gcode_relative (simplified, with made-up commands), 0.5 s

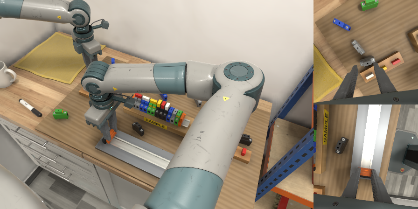R 419 68 81, 0 0 -100, -100 -7 0, 29. L 613 300 101, -1 0 -100, -31 -95 0, 44. Base. Camera 120 -258 748, 57 29 -77, 49 -87 4

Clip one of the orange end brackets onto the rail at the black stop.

T1 G91 G1 X0.0 Y0.0 Z0.0 A0.0 B0.0 C0.0 S0.0
T2 G91 G1 X3.6 Y-5.4 Z-10.5 A0.3 B0.2 C5.2 S44.4
